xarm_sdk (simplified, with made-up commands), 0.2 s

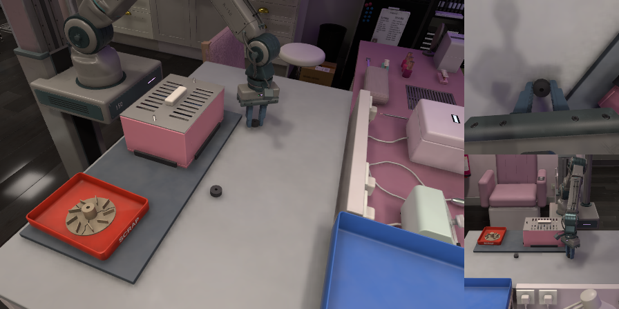R 624 -13 874, 0 0 -100, -81 -58 0, 27. Base. Camera 803 -760 1399, -24 72 -65, 94 35 5
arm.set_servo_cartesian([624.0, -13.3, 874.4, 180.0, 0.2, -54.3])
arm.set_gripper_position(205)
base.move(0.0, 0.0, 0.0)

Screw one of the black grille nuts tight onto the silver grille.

arm.set_servo_cartesian([624.0, -13.3, 885.2, 180.0, 0.2, -53.8])
arm.set_gripper_position(3)
base.move(-0.1, 0.0, 0.0)
